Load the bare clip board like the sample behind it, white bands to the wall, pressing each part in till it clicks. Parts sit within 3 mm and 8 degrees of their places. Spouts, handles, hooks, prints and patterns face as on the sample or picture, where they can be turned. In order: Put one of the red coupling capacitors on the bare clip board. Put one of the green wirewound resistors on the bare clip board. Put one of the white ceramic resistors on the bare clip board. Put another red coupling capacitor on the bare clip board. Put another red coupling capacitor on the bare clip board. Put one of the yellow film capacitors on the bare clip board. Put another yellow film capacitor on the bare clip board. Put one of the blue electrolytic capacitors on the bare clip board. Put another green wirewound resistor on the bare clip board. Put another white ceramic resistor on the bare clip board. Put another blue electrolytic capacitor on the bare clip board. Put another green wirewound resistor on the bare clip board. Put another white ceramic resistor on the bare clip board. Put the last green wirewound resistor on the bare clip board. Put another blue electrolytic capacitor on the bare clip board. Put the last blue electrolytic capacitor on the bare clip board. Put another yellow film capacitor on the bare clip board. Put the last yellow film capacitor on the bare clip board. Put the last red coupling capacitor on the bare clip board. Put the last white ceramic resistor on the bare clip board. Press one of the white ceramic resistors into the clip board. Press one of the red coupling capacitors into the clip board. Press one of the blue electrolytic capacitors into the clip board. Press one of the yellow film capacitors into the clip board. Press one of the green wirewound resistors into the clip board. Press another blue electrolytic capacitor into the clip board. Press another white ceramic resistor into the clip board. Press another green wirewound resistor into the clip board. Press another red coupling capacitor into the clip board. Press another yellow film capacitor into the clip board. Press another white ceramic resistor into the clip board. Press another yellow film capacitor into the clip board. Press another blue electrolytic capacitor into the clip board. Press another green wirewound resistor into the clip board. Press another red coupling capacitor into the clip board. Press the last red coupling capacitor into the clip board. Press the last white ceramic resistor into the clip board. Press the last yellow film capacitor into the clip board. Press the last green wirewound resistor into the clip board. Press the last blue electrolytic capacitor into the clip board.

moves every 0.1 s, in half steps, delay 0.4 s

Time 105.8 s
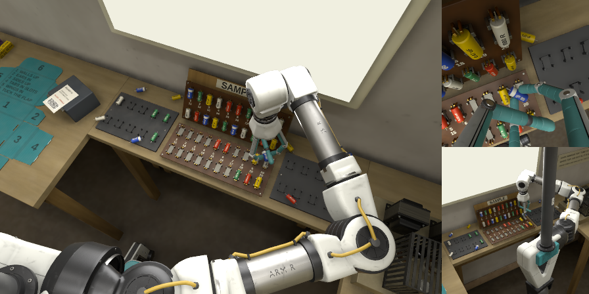C562 R528704355511599496521494402040t500553654i511506698m487505700e559643277

R481508506
hold
hold
hold
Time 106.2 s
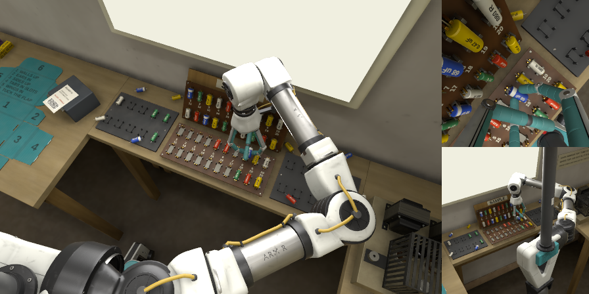C562 R517707359513599492473495404040t500553654i511506698m487505700e555646289

hold
R499504498500504500500
R499510498500506500500
R499516498
R499516498
R498514496
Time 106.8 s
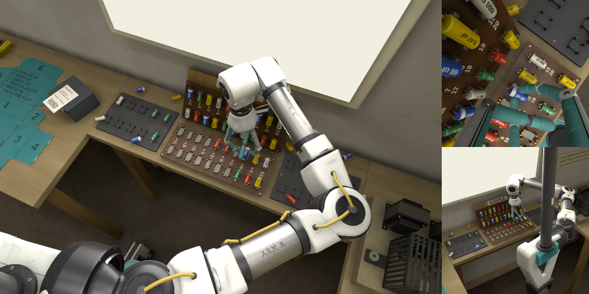C562 R516708360513599491466496406040t500553654i511506698m487505700e554647292

R497510497
R497506497
R497502499
hold
